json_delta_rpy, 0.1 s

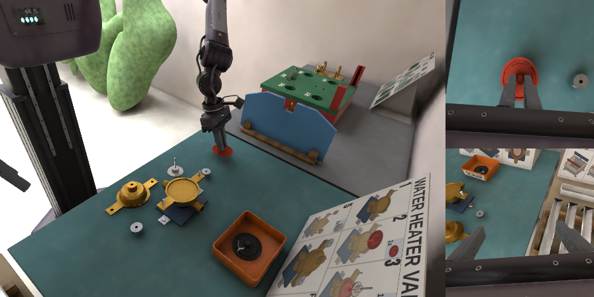R 386 -269 194, 74 30 -60, 42 -91 6, 110. L 443 291 47, 33 4 -94, 14 -99 1, 11. Base. Camera 799 -279 548, -42 68 -61, 80 59 11

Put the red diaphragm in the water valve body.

{"right": {"position": {"x": -0.3, "y": 0.1, "z": 0.2}}, "left": {"position": {"x": 3.2, "y": -15.2, "z": 16.5}, "rotation": {"roll": -0.1, "pitch": -0.1, "yaw": -2.8}}}
